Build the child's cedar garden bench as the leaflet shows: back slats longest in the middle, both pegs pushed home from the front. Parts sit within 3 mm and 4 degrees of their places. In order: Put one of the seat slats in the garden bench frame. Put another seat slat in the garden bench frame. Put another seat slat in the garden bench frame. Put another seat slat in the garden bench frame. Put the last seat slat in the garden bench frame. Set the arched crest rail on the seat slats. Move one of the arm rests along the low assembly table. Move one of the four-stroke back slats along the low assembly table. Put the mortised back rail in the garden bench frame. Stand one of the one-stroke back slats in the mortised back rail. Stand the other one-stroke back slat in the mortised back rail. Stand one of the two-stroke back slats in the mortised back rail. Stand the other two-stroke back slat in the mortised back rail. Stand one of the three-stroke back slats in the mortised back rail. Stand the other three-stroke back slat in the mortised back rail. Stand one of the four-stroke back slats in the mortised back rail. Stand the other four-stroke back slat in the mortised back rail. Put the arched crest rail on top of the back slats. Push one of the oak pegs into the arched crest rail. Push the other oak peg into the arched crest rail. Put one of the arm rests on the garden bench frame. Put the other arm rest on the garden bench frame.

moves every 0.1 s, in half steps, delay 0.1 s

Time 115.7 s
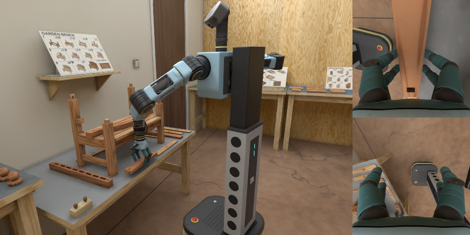C516 R604562670500600500575500433112t519434631i519566631m481566631r481434631e660518619 L442655553500600500412500547043t519529630i519470631m481470631r481529631e458553495

L500530498
L502522499
L500516498
hold
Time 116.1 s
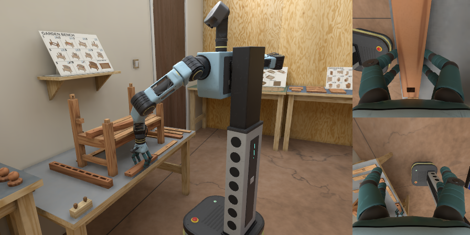C516 R604562670500600500575500433112t519434631i519566631m481566631r481434631e660518619 L442659553501600500412501548043t519529630i519470631m481470631r481529631e459555497

hold
hold
L500500498
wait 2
Lt500487497i500521494m500521494r500480494
Lt500500499i500501500m500500501r500501500
Lt500502500i500498500m500498500r500502500
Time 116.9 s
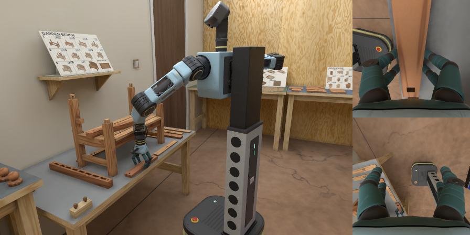C516 R604562670500600500575500433112t519434631i519566631m481566631r481434631e660518619 L442661553500600500412501548044t519529630i519470631m481470631r481529631e459556497

Lt500504500i500496500m500496500r500504500
Lt500507500i500493500m500493499r500507500
Lt500507501i500493500r500507500
Lt500504501i500496500m500496500r500505500
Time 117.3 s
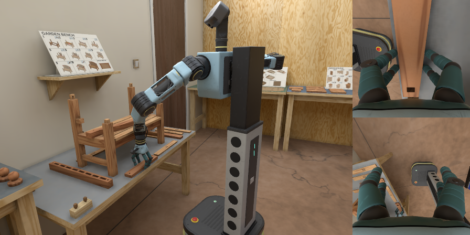C516 R604562670500600500575500433112t519434631i519566631m481566631r481434631e660518619 L442660553500600500412501548056t519536630i519464631m481464631r481535631e459556497

Li500499500m500499500r500502500
L500488500
L502466500
L500440498502500500500
L503420497
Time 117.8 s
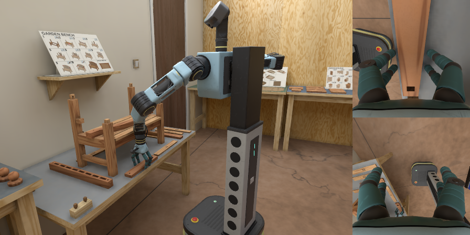C516 R604562670500600500575500433112t519434631i519566631m481566631r481434631e660518619 L442660553500600500412501548061t519538631i519462631m481462631r481538631e459555497

L505404481507498506500
L509388463511496513500
L508372448516494518500
L502356449516496518500
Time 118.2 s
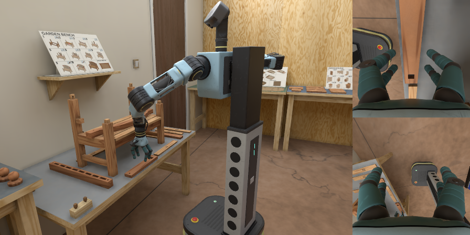C516 R604562670500600500575500433112t519434631i519566631m481566631r481434631e660518619 L442646551497600502412497547061t519538631i519462631m481462631r481538631e457547488

L489346458511498513500
L480340471506500510500
L472338481503502507500
L468338488501504504500
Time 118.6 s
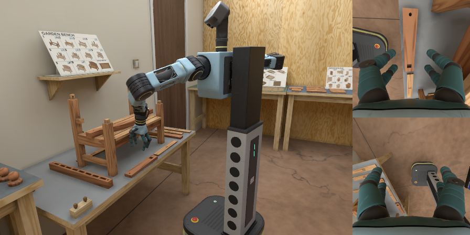C516 R604562670500600500575500433112t519434631i519566631m481566631r481434631e660518619 L441623544488599509412485545060t519538631i519462631m481462631r481538631e460532474

L467344492499506504500
L470358495
L474376498498504501500
L478396499498504500500
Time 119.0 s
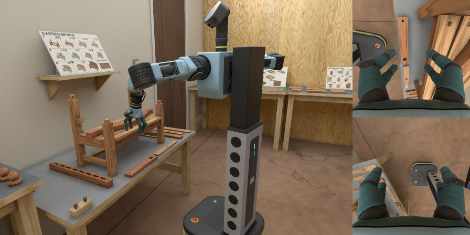C516 R604562670500600500575500433112t519434631i519566631m481566631r481434631e660518619 L436599543486598510413483547060t519538631i519462631m481462631r481538631e464521467

L482420500
L488450499498502500500
hold
hold
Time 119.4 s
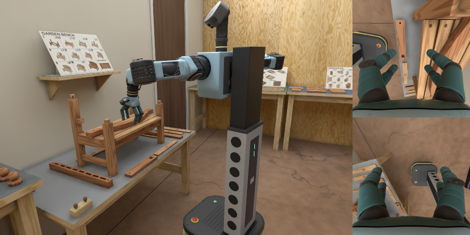C516 R604562670500600500575500433112t519434631i519566631m481566631r481434631e660518619 L433585543486599509414483548060t519538631i519462631m481462631r481538631e465518466

hold
hold
hold
B505499501
B513498502
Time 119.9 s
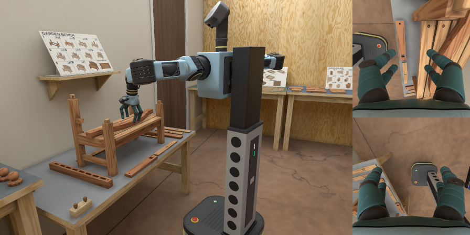C516 R604562670500600500575500433112t519434631i519566631m481566631r481434631e660518619 L433584543486599509414483548060t519538631i519462631m481462631r481538631e465518466

B523496504
B531494505
B540492507
B548491508
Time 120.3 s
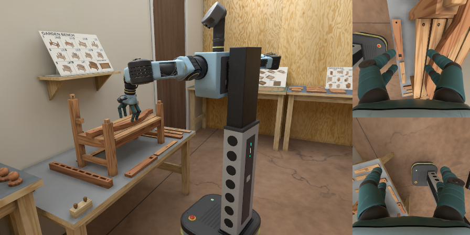C516 R598562676500600500575500434112t519434631i519566631m481566631r481434631e654518626 L428584547485599509414483547060t519538631i519462631m481462631r481538631e460518472

B555490509
B559490510
B563489511
B566488511
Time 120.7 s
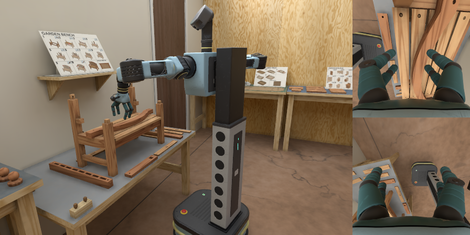C516 R581562694500600500577500436112t519434631i519566631m481566631r481434631e638518645 L415584562485599508412483545060t519538631i519462631m481462631r481538631e449518486

B568488511
B567488511
B565489511
B562489511
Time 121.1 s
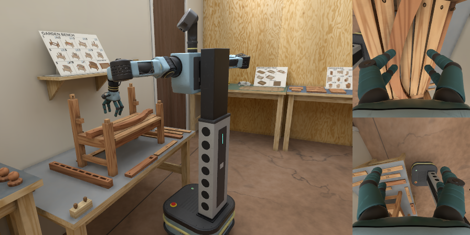C516 R559562717500600500579500439112t519434631i519566631m481566631r481434631e618518669 L396584579485599508411483543060t519538631i519462631m481462631r481538631e433518504

B558490510
B552490509
B545492507
B537493506
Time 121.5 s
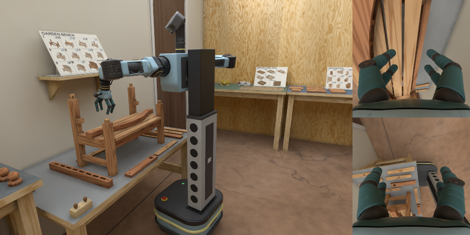C516 R539562736500600500581500441112t519434631i519566631m481566631r481434631e599518690 L380584593485599507410483540060t519538631i519462631m481462631r481538631e420518520

B529495505
B519496504
B510498502
hold
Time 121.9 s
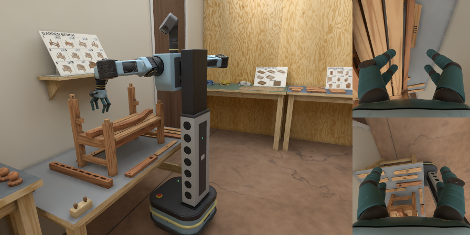C516 R528562746500600500581500442112t519434631i519566631m481566631r481434631e589518700 L372584601485599507409483539060t519538631i519462631m481462631r481538631e412518527

hold
hold
hold
hold
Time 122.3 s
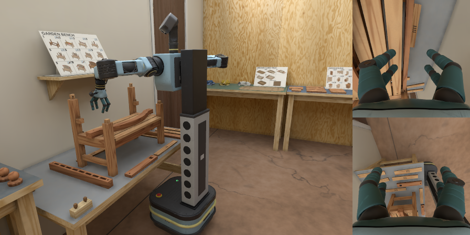C516 R528562746500600500582500442112t519434631i519566631m481566631r481434631e589518701 L372584600485599507409483538060t519538631i519462631m481462631r481538631e412518528

hold
hold
hold
L490516506496500499500t499499500i500502500m500502500r500498500
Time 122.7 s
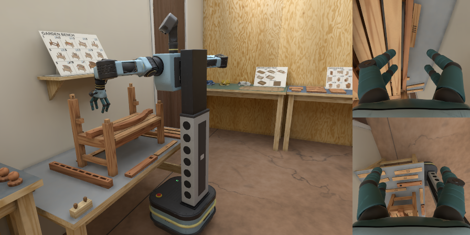C516 R528562746500600500582500442112t519434631i519566631m481566631r481434631e589518701 L371584601485599507409483539060t519538631i519462631m481462631r481538631e412518528

L478534513491502496500t499492499i500512499m500512499r500488499
L464556524487502495500t500498500i500502500m500502500r500498500
L454570530483504494500t500490498i500515498m500515498r500485498
L440590535479504493500t500502500i500496500m500497500r500504500
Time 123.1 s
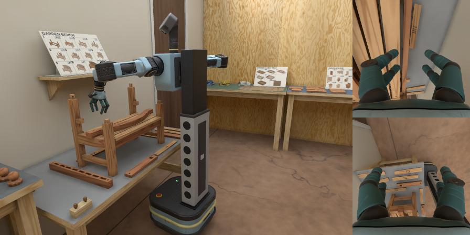C516 R528562746500600500582500442112t519434631i519566631m481566631r481434631e589518701 L369588602487599504409486540050t518533631i519468631m481468631r481532631e408522532

L430608537476506490500
L422624535476506490500
L417632530478506491500
L418636516483508492500
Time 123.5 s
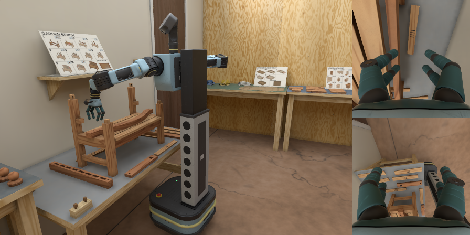C516 R528562746500600500582500442112t519434631i519566631m481566631r481434631e589518701 L359603608492599493410496543053t518535631i519466631m481466631r481534631e399535545

L420636498492508492500
L432632468504510493500
L442626439517508496500
L462618425523508499500
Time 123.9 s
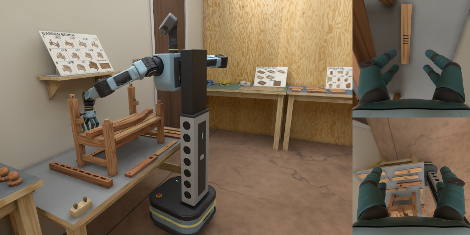C516 R528562746500600500582500442112t519434631i519566631m481566631r481434631e589518701 L347624609499599487412505547055t518535631i519464631m481465631r481536631e396546562

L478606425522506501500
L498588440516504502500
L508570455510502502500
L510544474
